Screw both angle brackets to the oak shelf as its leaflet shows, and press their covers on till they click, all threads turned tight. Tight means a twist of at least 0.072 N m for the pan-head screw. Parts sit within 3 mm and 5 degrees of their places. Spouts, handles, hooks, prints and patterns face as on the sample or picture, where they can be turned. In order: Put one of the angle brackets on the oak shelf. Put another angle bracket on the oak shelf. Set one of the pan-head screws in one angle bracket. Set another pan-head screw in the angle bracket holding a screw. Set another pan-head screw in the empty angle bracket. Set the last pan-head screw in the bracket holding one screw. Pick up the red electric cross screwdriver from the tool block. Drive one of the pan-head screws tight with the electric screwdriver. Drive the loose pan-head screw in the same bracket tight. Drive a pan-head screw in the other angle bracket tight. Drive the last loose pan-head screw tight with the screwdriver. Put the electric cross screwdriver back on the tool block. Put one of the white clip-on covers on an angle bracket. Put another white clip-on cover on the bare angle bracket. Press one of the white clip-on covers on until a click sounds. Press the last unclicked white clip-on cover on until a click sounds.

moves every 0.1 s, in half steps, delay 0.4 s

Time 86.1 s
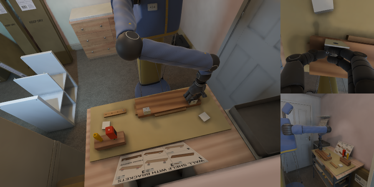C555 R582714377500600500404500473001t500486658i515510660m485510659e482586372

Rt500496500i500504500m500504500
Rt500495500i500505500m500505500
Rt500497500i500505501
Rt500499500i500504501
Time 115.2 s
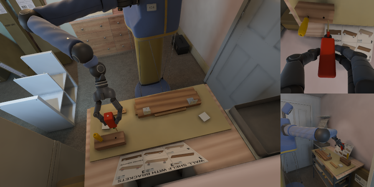C555 R453656318514571431598499519036t500471676i515529678m485529678e348580434

R574506581
R574514581498500501500
R571524578
R567530573500498500500e544502447
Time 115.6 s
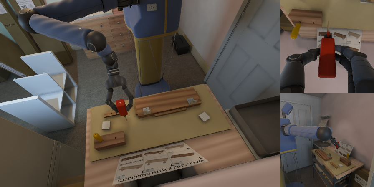C555 R468654334515571431598499520036t500471676i515529678m485529678e352578428

R559536565e544502449
R549538556
R536538542
R523534527
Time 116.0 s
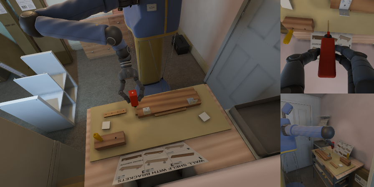C555 R481658348515570430598499521036t500471676i515529678m485529678e359578419

R513524516
R508514510
hold
R502500506
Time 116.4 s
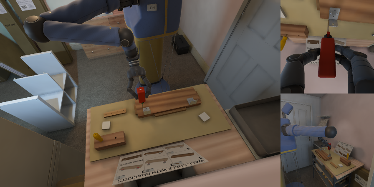C555 R490667358516570430598499521036t500471676i515529678m485529678e370579408

hold
hold
hold
hold
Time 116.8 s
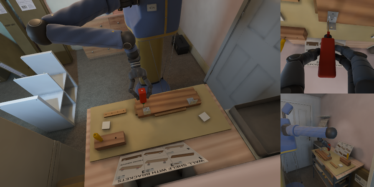C555 R491670359516570430598499521036t500471676i515529678m485529678e372582406

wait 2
R503496503
R504500505
R506506504t500527490
R506510504500502500500
R505510502
R506512504502502499500
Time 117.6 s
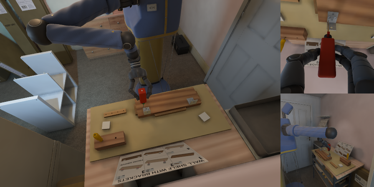C555 R491671359516570430598499521036t500471676i515529678m485529678e372582406

R504510505
R504508505
R503508503
R501508504
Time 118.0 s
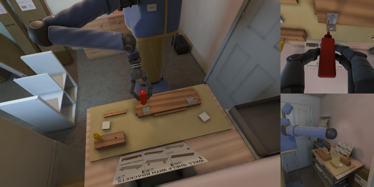C555 R491674359515570431598499520036t500471676i515529678m485529678e373584405

R501510504
R501512504
hold
R501512504
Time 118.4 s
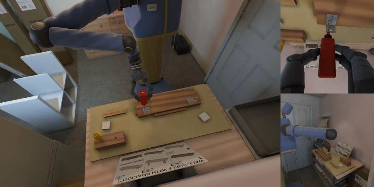C555 R491676359515570430598499520036t500471676i515529678m485529677e373586405

hold
hold
hold
R501512504
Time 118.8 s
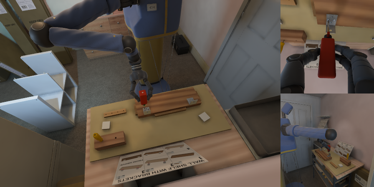C555 R491676359515570430598499520035t500471676i515529678m485529677e373586405

R503512503
hold
hold
hold
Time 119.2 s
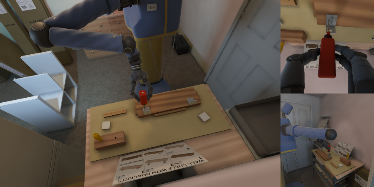C555 R491676359515570430598499520035t500471676i515529678m485529677e372586405

hold
hold
R501512504
hold
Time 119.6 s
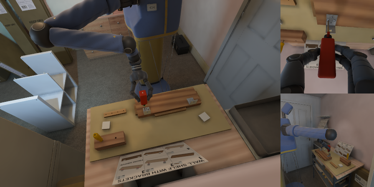C555 R492676359515570430598499520035t500471676i515529678m485529677e373586405

hold
hold
hold
hold
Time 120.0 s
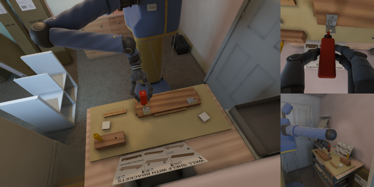C555 R491676359515570430598499520035t500471676i515529678m485529677e372586405

hold
hold
R502510506
hold
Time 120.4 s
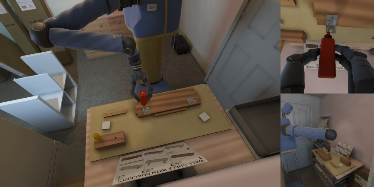C555 R491677359515570430598499520035t500471676i515529678m485529677e372587405

R501510504
hold
R501510504
hold
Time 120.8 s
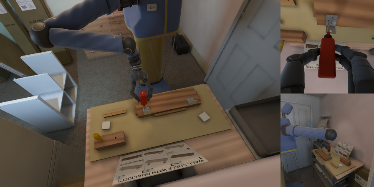C555 R491677359515570430598499520035t500471676i515529678m485529677e372587405

hold
hold
hold
hold
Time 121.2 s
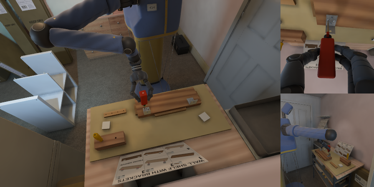C555 R492677359516570430598499521035t500471676i515528677m485529677e372587406

R500506504502500499500
R500504504
R500498504500498500500
R501494504500496500500e476502522
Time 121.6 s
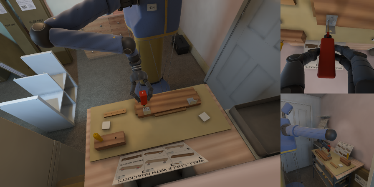C555 R492677359516570430598499521035t500471676i515528677m485529677e372587406

R501492504500496500500e476498522
R503488503500496500500
R503486503
R502486506
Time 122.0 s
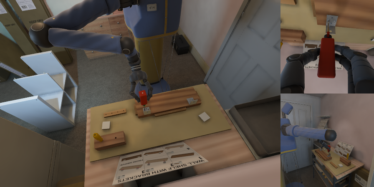C555 R491677359518570431597499524036t500471676i515529677m485529677e369587408

Rt500527489i500479493m500480493
hold
hold
hold
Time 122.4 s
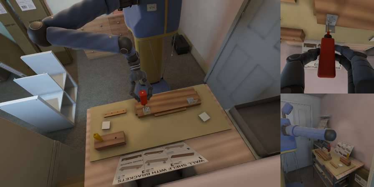C555 R491675359519570432597499526036t500471676i515529678m485529677e368586409

hold
R503498503
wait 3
R502492506
R504488505
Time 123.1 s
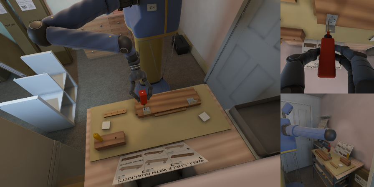C555 R491675359519570432597499525036t500471676i515529678m485529677e368586409

R508484505500502500500
R516484507500504500500
R524484508500504500500
R529486508500506500500
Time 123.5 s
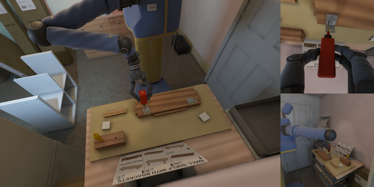C555 R491675359519570431597499525036t500471676i515529678m485529677e368586409

R527488509501506502500
R523492508501506502500
R515494505
R507496506
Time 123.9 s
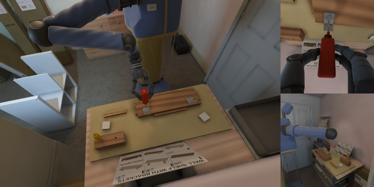C555 R495672360517570431597498523036t500471676i515529678m485529677e376583402

hold
R502494506
hold
hold
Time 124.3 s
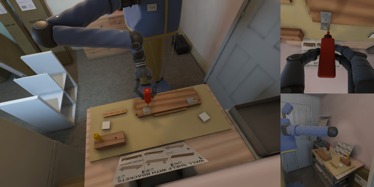C555 R498672360515571431598499520036t500471676i515529678m485529677e383581397

hold
hold
hold
hold
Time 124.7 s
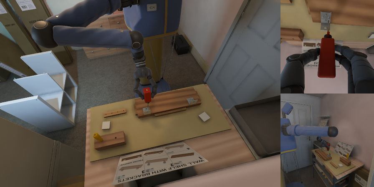C555 R498672361515571431598499520036t500471676i515529678m485529677e383581397

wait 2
R503498503
R503502503
R504506505
R504508505
R504508505
R503510503e493508505
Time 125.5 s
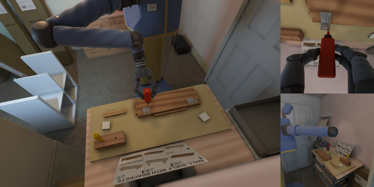C555 R498672360515571431598499520036t500471676i515529678m485529677e383581397

R502510506e491508504
R502508506e490512506
R501510504i500478492m500478493e487516509
R503512503e486516508
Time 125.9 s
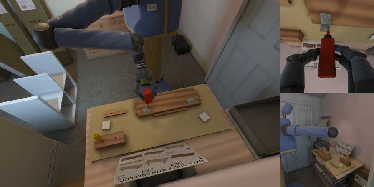C555 R498675360515571431598499520036t500471676i515529678m485529677e383583397

R501514504e484514508
Re484512508
R501514504
hold
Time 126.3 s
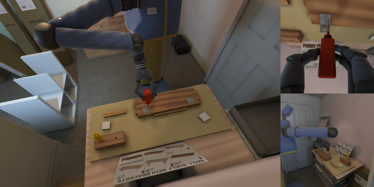C555 R499676361515570430598499520035t500471676i515529677m485529677e384583396

hold
R501514504
hold
hold
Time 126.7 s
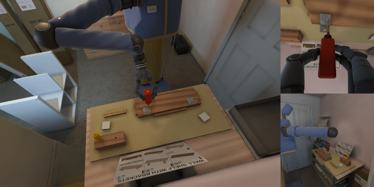C555 R499676361515570430598499520035t500471675i515529677m485529677e384583396

hold
R501514504
hold
hold
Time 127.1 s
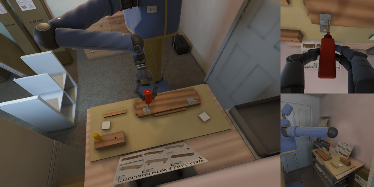C555 R499676360515570430598499520035t500471675i515529677m485529677e384583396

hold
hold
R500514504
hold
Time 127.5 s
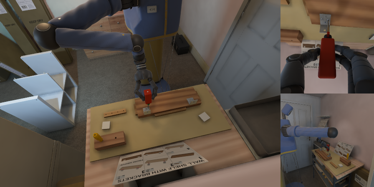C555 R499676360515570430598499520035t500471675i515529677m485529677e384583396

hold
hold
hold
hold
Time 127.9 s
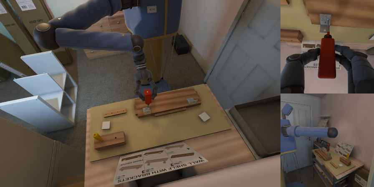C555 R499676360515570430598499520035t500471675i515529677m485529677e384584396

hold
R502512506
hold
R501512504
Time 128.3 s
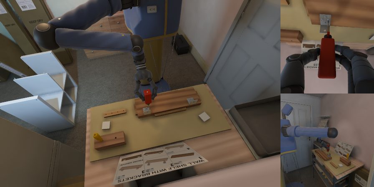C555 R499677360515570430598499520035t500471675i515529677m485529677e383584397

Rt500528489i500479494
R500512504502504499500
hold
hold
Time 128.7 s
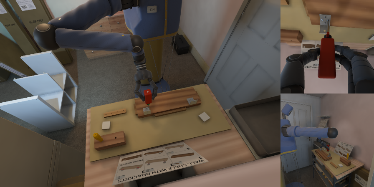C555 R499677360516570430598499521035t500471676i515528677m485529677e383584397

hold
hold
R501508504503502501500
R501504504503500501500
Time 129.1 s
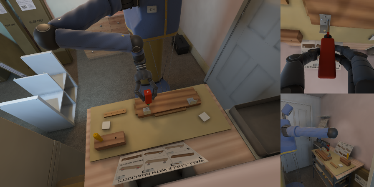C555 R499677361516570430598499521035t500471676i515529677m485529677e383584397

R501500502502498499500
R501496502500496500500
R500492504500496500500
R502490506500496500500
R502488506
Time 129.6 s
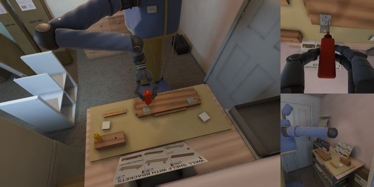C555 R499677361516570431598499521035t500471676i515529677m485529677e383584397

R502488506
hold
R503494503
hold
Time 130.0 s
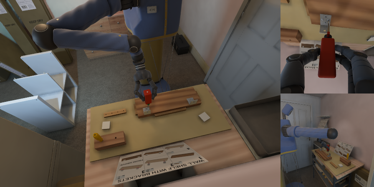C555 R498676360518571431597499525036t500471676i515529677m485529677e379585400

hold
R504490505
R508480505
R525468510
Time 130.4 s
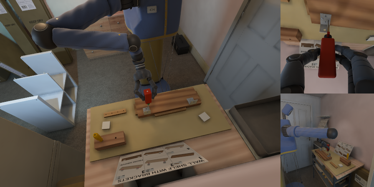C555 R499675361518570431597499525036t500471676i515529677m485529677e379584400

R546458512500502500500
R569456516e592468439
R585460521501502502500e619464431
R591470520e636448435
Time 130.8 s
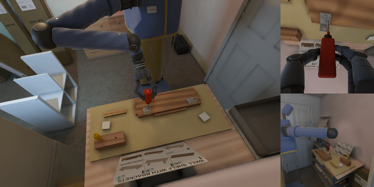C555 R499673361518570431597499525036t500471676i515529677m485529677e382582398

R588478522e641426448
R583482521500502500500e638416462
R586482523500502500500e637416471
R588490524501502502500t500527489i500477492e642428479
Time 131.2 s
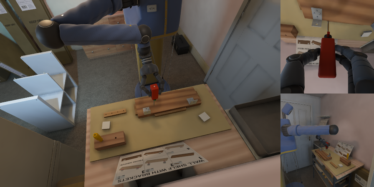C555 R514665364518571432597499524036t500471675i515529678m485529677e407572384

R595490523501502502500e639438487
R601494523e640450495
R604498524500502500500e637462501
R606502525500502500500e635476506
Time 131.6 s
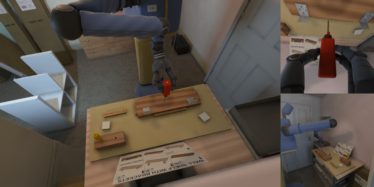C555 R529663367517570431597499523036t500471675i515529678m485529677e430558378

R604508526e631470516
R597514525502502499500e636444535
R579518521e622436545
R558520516e595452541
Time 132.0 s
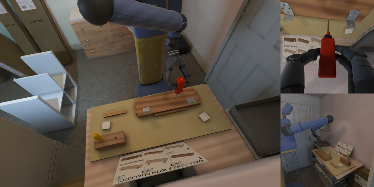C555 R553662371516570431598499522036t500471675i515529677m485529677e471544377

R535522512e563472529
R516518507e538484520
R505510502e517492511
R501504502
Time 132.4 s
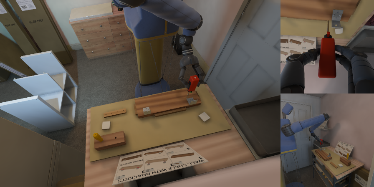C555 R572666375515570431598499520036t500471675i515529677m485529677e499532386

R500500504501500502500
hold
hold
hold
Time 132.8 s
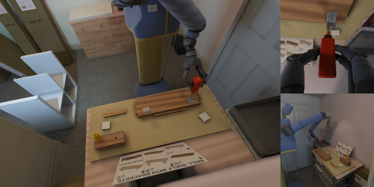C555 R575670376515571431598499520036t500471675i515529677m485529677e505530389

hold
hold
hold
hold
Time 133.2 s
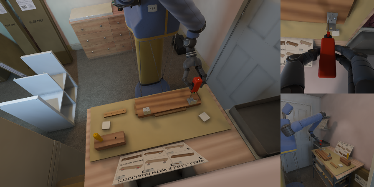C555 R575671376515571431598500520036t500471675i515529677m485529677e506529389

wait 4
R501500502
R501502502499500498500
R503506501
R505510502499502498500
R505514502
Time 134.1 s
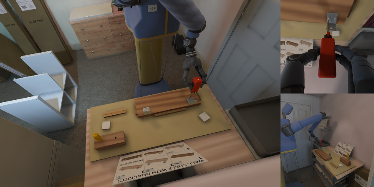C555 R575671376515571431598500520036t500471675i515529677m485529677e506530389

R503514503
R501510502
R501510502
R501510504502500499500
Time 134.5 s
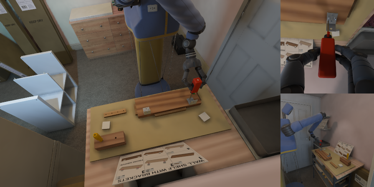C555 R575673375515571431598499520036t500471675i515529677m485529677e506532388

R501512504
R501514502
R501516502i500478493
hold
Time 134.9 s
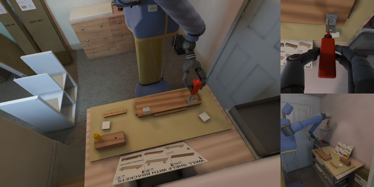C555 R576675375515570430598498519035t500471675i515529677m485529677e507534387

R501516502
hold
hold
hold
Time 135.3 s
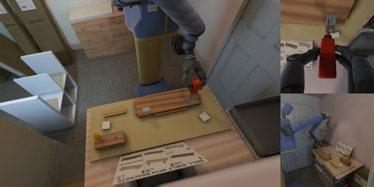C555 R576675375515570431598498520035t500472675i515529677m485530677e507535387

R501516502
hold
hold
hold
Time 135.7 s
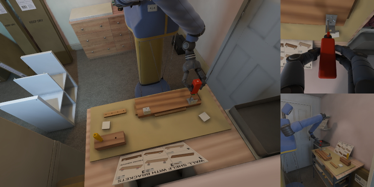C555 R576675375515570431598498520035t500472675i515529677m485530677e507535387

hold
hold
R501516502
hold
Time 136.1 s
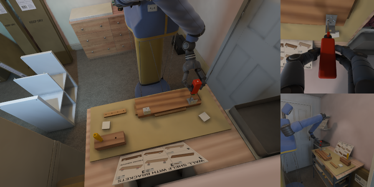C555 R576676375515570431598498520035t500472675i515529677m485530677e507535387

hold
hold
hold
hold
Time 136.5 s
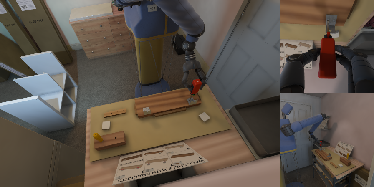C555 R576676375515570431598498520035t500472675i515529677m485530677e507535387

hold
hold
R499514503
hold
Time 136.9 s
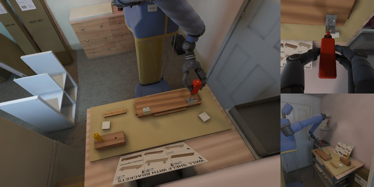C555 R576676375515570431598498520035t500472675i515529677m485530677e507535387

R501514502
hold
R499514503
hold
